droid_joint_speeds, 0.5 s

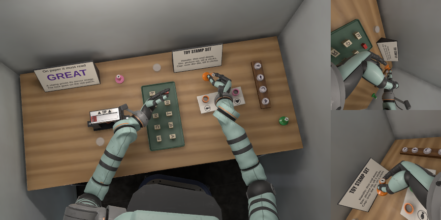R joints 30 12 -27 86 15 -62 145, 601 -59 916, 58 72 -39, 57 -69 -43, 6, tips 13 25 105, 13 50 106, 5 37 54. L joints 3 13 -14 111 54 -38 134, 487 98 979, 58 -73 37, -56 -2 83, 38, tips 13 -4 105, 13 -74 105, 5 -37 63. Torso joints 313. Base. Camera 163 25 2205, 21 5 -98, 17 -99 -2

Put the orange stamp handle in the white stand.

[-0.24, -0.08, 0.09, 0.28, 0.18, 0.27, 0.14, 1.00, 0.000, 0.000, 0.000, 0.000, 0.000, 0.000, 0.000, 0.000, 0.000, 0.00, 0.00, 0.00, 0.00, 0.00, 0.00, 0.00, 0.52, 0.000, 0.000, 0.000, 0.000, 0.000, 0.000, 0.000, 0.000, 0.000, 0.000, 0.000, 0.000, 0.000]
